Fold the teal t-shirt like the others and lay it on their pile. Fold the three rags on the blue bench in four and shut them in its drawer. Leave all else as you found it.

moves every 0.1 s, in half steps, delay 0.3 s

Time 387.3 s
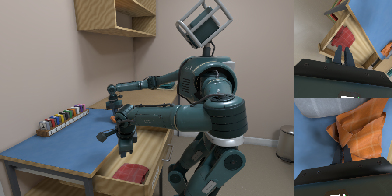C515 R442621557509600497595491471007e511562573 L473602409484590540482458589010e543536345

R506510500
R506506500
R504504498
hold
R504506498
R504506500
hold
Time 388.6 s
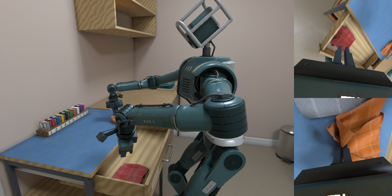C515 R443620556510600497595490472006e511561574 L473601409484590540482458589010e543536345

R504484500500498500500
R504480500
R504478500
R504482500
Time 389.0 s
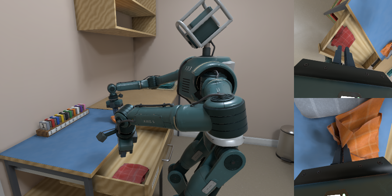C515 R443619556510599497595490472005e511561574 L473601409484590540482458589010e543537345

R502488500
R500494498
hold
R500500500500500502500
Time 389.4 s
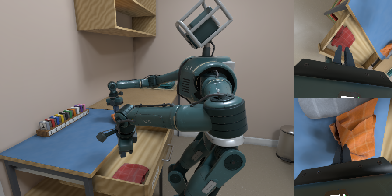C515 R444615556510600497596490473005e512560576 L473601409484591540482458589010e543536345

hold
hold
hold
R502488498
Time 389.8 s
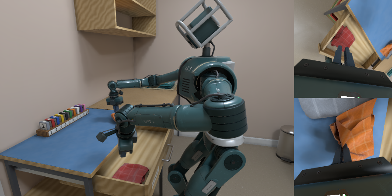C515 R444614556509600497596490473005e512560576 L473601409484591540482458589010e543536345

R506476498
R508460497
R512452495500500502500
R513442493
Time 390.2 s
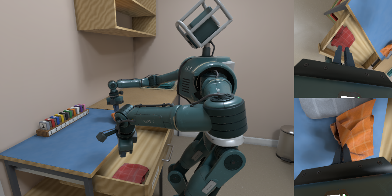C515 R445613556509600498596491472005e512560577 L473602409484591540482458589010e543536345

R517438493
R521434492500498502500
R525432490500494502500e510470523
R527434490500492502500e508462523
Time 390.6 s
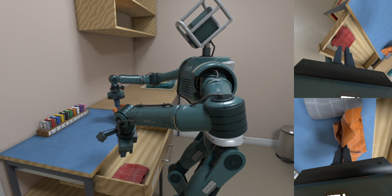C515 R447602555507600498596492473005e514557580 L473601409484591540482458589010e543536345

R529440488500490500500e510456523
R533452487500484500500e514458525
R535464489500476500500e514460523
R537472489500470500500e516470521
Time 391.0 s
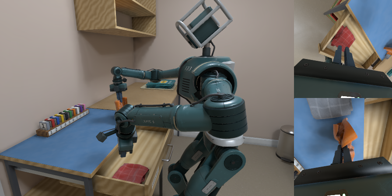C515 R453588553505600499597494477005e516551585 L473602409484591540482458589010e543537345

R539476487500468500500e516476519
R541482487498466500500e518482519
R541486487498466498500e520482518
R541492487500466498500e515484515
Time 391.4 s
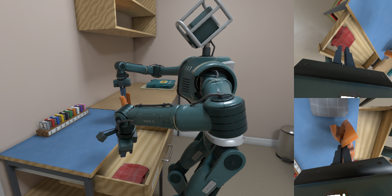C515 R461581550505600500600495494005e519543590 L473601409484590540482458589010e543536345

R539498487500466500500
R537500487500466500500
R535496491500466500500
R537500491500466498500
